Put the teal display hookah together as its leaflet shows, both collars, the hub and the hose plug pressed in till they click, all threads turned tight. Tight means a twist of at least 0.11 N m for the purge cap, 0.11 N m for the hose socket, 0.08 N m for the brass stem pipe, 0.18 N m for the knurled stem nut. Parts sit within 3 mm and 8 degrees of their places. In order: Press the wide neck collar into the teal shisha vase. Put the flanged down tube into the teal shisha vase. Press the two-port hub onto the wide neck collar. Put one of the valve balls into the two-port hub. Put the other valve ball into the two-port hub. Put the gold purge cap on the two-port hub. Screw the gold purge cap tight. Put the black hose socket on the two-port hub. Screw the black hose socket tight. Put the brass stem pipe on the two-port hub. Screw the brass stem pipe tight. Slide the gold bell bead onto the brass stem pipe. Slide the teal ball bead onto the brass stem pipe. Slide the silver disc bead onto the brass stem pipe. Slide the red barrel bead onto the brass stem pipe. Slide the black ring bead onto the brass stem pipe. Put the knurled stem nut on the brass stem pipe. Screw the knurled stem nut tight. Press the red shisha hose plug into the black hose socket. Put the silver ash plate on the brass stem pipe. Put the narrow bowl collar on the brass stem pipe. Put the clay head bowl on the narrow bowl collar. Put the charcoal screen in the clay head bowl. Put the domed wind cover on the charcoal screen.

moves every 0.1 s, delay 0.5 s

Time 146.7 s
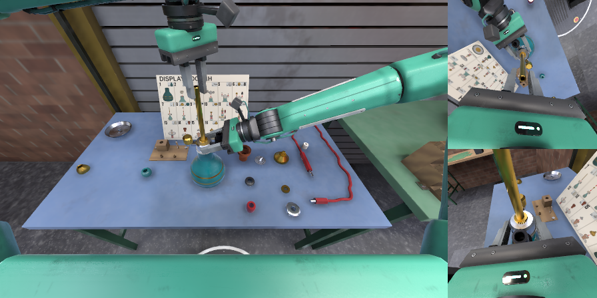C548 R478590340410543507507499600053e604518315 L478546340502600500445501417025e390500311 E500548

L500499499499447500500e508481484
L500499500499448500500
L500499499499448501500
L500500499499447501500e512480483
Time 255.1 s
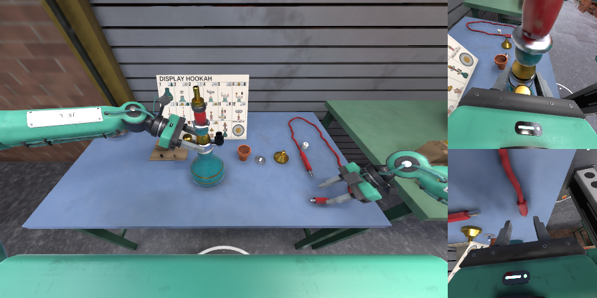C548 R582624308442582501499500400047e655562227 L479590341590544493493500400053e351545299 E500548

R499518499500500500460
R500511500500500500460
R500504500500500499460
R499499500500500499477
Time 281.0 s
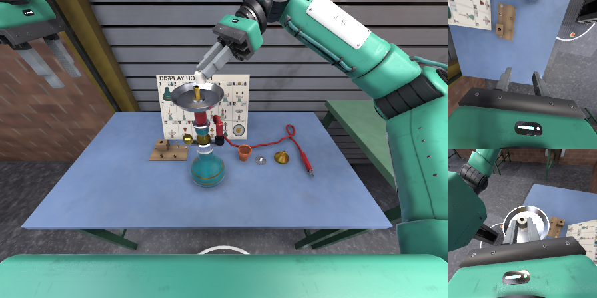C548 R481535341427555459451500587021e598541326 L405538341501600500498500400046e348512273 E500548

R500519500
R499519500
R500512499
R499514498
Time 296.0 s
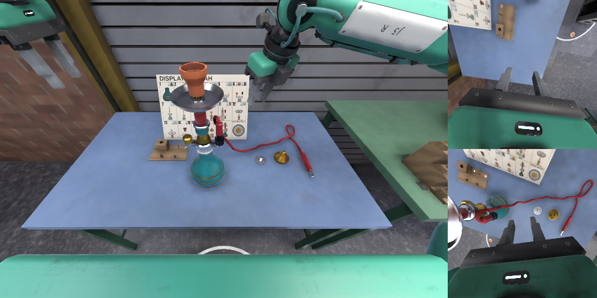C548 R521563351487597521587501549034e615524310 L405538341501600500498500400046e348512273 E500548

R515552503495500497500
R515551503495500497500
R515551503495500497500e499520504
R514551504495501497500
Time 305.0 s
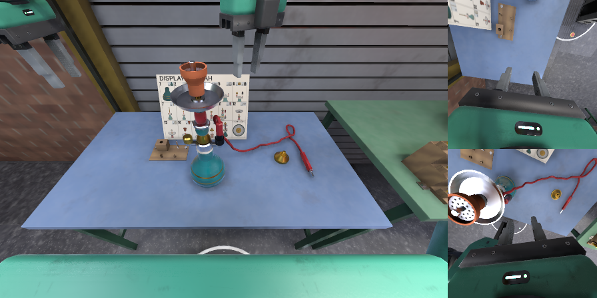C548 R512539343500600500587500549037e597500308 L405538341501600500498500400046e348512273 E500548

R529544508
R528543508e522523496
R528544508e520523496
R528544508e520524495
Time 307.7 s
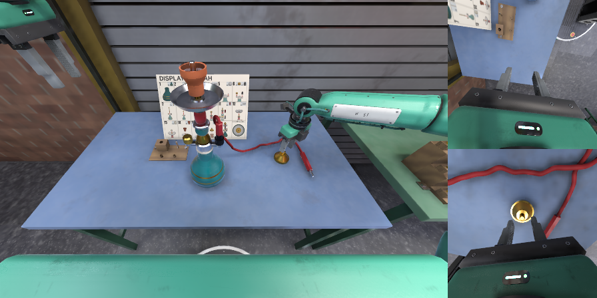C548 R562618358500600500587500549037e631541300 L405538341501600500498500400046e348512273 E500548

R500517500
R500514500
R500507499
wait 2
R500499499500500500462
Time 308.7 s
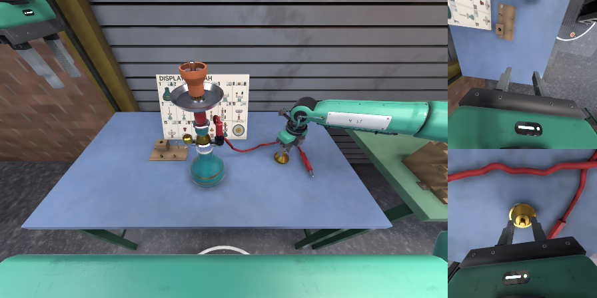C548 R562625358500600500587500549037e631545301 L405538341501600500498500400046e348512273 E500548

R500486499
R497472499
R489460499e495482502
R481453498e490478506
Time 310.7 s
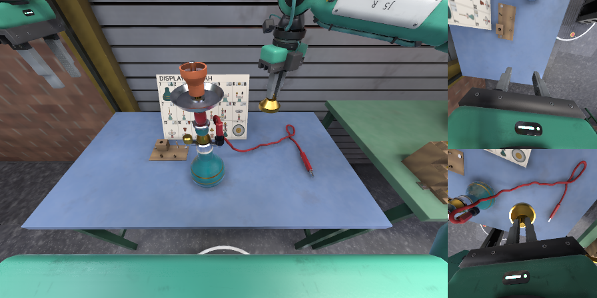C548 R530552357500600500588500548012e608510308 L405538341501600500498500400046e348512273 E500548

R464461488e462479500
R461466485e460475495
R458474483e459474491
R458481481e462480493
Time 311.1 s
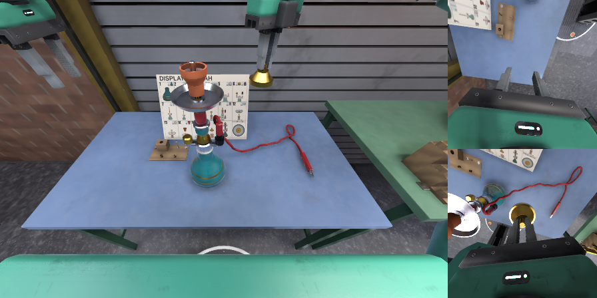C548 R518532357500600500588500548012e595500309 L405538341501600500498500400046e348512273 E500548

R466491483e471490498
R476496487
R489499493
hold
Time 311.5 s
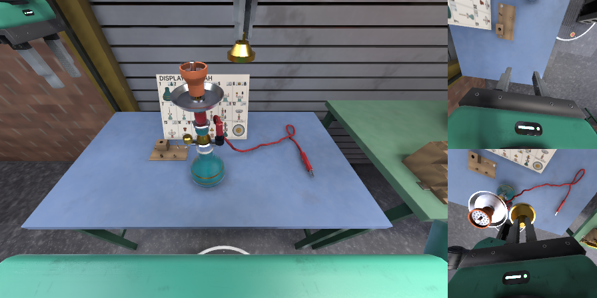C548 R502517352500600500588500548012e578489307 L405538341501600500498500400046e348512273 E500548

hold
hold
hold
hold
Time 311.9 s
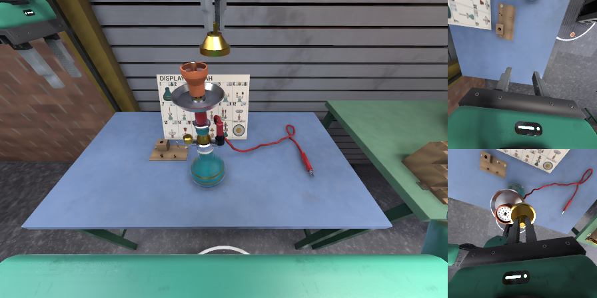C548 R490515347500600500588500548012e570486306 L405538341501600500498500400046e349512273 E500548

hold
R502500498
hold
R502499499
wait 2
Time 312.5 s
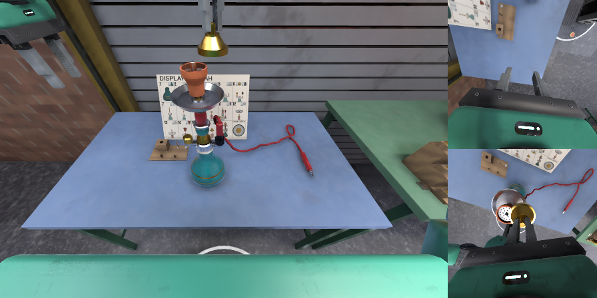C548 R490515347500600500588500548012e570486306 L405538341501600500498500400046e348512273 E500548

R494500494
R487501490
R482502487
R481502486
R484502488
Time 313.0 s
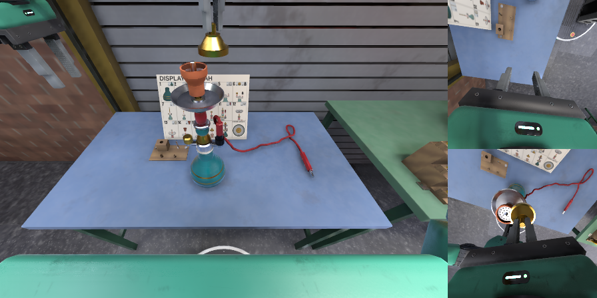C548 R490515347500600500588500548012e570486306 L405538341501600500498500400046e348512273 E500548

R489501491
R495505495
R499508498
R501509499
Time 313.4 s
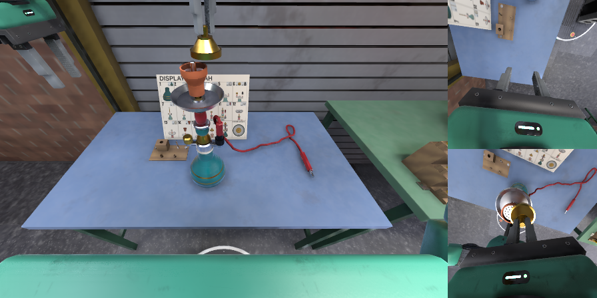C548 R484516343500600500588500548012e565485306 L405538341501600500498500400046e348512273 E500548

R501507499
R501506499
R501505499
hold
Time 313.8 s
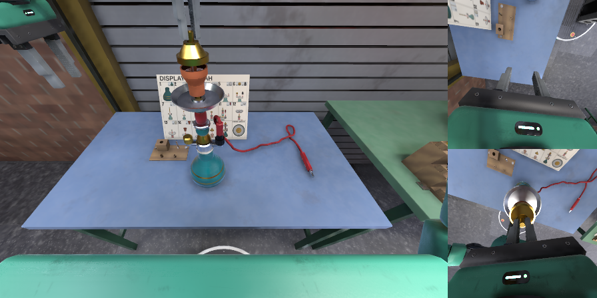C548 R480518340500600500588500548012e564485306 L405538341501600500498500400046e349512273 E500548

hold
hold
R501500498500500500515
hold
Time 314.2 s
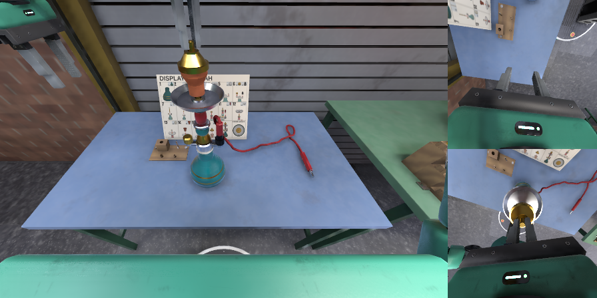C548 R480522341500600500588500548012e564486307 L405538341501600500498500400046e348512273 E500548

hold
hold
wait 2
R502499499
hold
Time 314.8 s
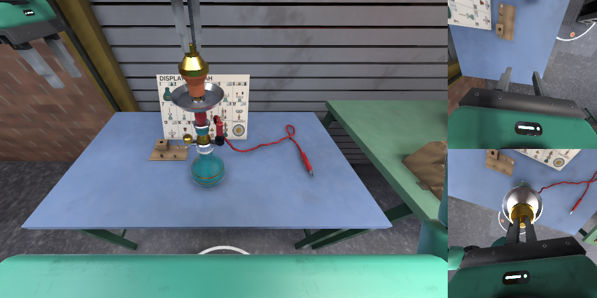C548 R480522341500600500588500548012e564486307 L405538341501600500498500400046e348512273 E500548

R504493499
R510483499
R523483498e515495494
R541494498e534500494
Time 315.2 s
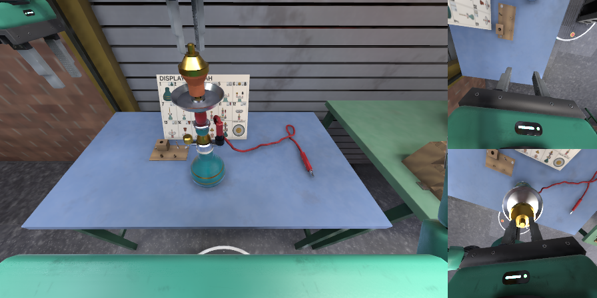C548 R480522341500600500588500548027e565486307 L405538341501600500498500400046e348512273 E500548

R553504499e547506495
R557508500e549510494
R556509499e548511493
R555509498e547513491
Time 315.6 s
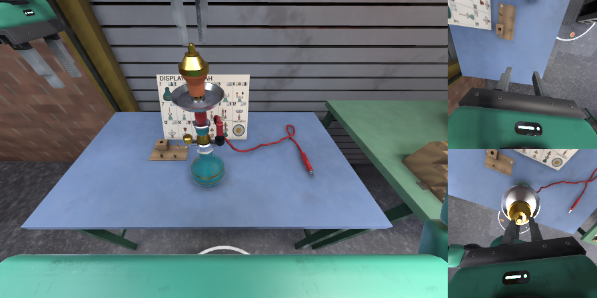C548 R484518340500600500588500548027e568485306 L405538341501600500498500400046e349512273 E500548

R554509498e545515489
R555510499e544517488
R555512499e543519487
R554515499e542521486
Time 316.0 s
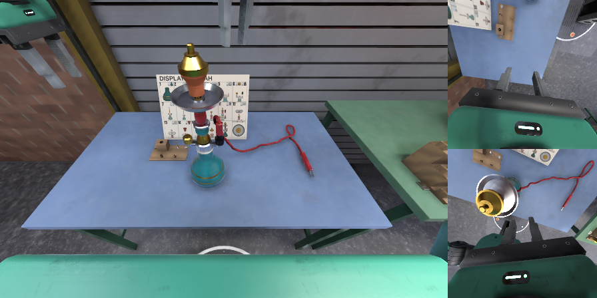C548 R506521340500600500588500548027e588488302 L405538341501600500498500400046e348512273 E500548

R552518499e539523485
R550520498e537524484
R543521498e531522486
R530518498
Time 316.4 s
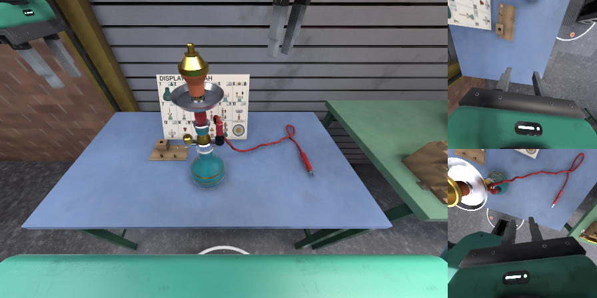C548 R529526339500600500588500548027e608495296 L405538341501600500498500400046e348512273 E500548

R517511499
R507504499
hold
hold
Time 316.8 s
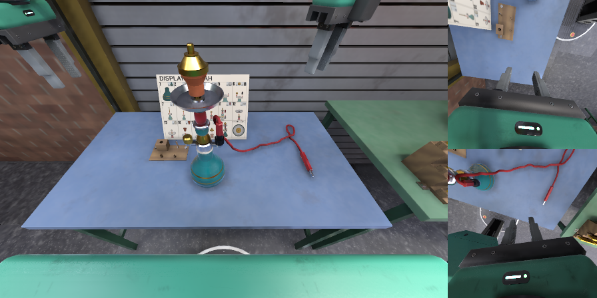C548 R550534339500600500588500548027e624505289 L405538341501600500498500400046e348512273 E500548

hold
R500500499
hold
hold
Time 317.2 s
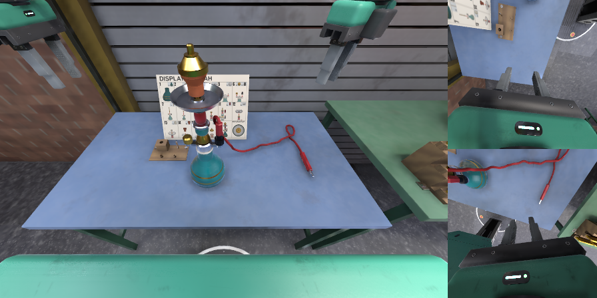C548 R554538338500600500588500548027e627508287 L405538341501600500498500400046e348512273 E500548

R500500499
hold
hold
R500499499
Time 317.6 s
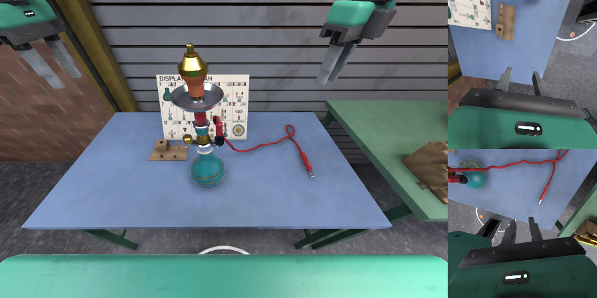C548 R554538338500600500588500548027e627508287 L405538341501600500498500400046e348512273 E500548

hold
hold
hold
hold
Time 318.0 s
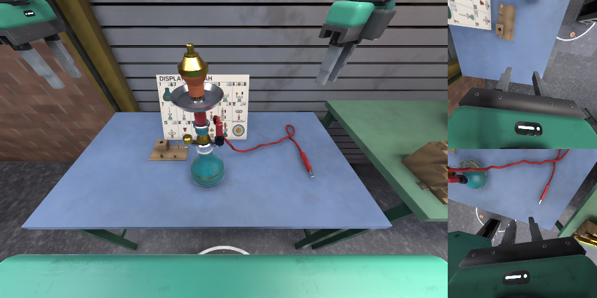C548 R554538338500600500588500548027e627508287 L405538341501600500498500400046e348512273 E500548

done
